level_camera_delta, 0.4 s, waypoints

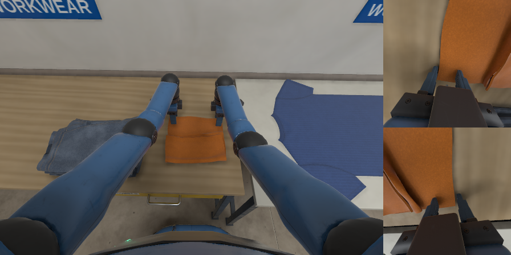R 138 727 558, 0 100 -9, 2 9 100, 46. L -92 726 570, 0 100 -9, -2 -9 -100, 45. Base. Head 0 55. Camera 1545, 0 82 57, 100 0 0

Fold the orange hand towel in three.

R500504500 L500503500 B500500500 E501500
